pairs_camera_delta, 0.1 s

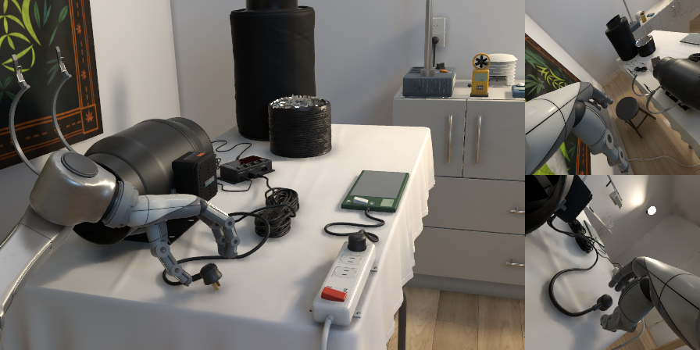R -88 130 906, 45 85 28, 78 -52 35, 56, tips 13 15 134, 25 87 135, 7 87 135, -11 88 131. L -583 -252 1018, 5 95 31, -33 30 -89, 104, tips 9 10 133, 25 -112 135, 6 -113 135, -11 -113 131. Camera 1184, -5 -95 -31

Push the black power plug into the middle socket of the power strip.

R: position x=+7 y=+14 z=+5 rotation rx=+0.3 ry=-0.1 rz=-0.1 grip=-1 thumb thumb_x=+0 thumb_y=+0 thumb_z=+0 index index_x=+0 index_y=+0 index_z=+0 middle middle_x=+0 middle_y=+1 middle_z=+0 ring ring_x=+0 ring_y=+0 ring_z=+0 | L: position x=+0 y=+0 z=-1
